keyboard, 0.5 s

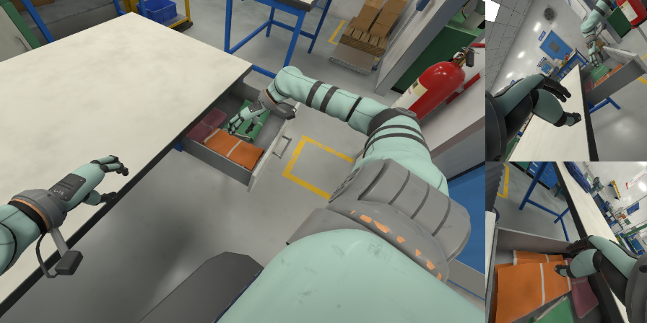R 71 509 467, -6 100 -1, -96 -6 -27, 44, tips 17 33 104, 18 89 104, 3 90 105. L -206 387 186, 12 91 41, -27 42 -86, 35, tips 13 -15 105, 17 -63 106, 3 -63 106. Base. Head -43 49. Camera 1308, 10 83 55, 99 -12 0

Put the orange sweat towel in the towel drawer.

R> a12 f20 w1 i3 q17 l5 x1
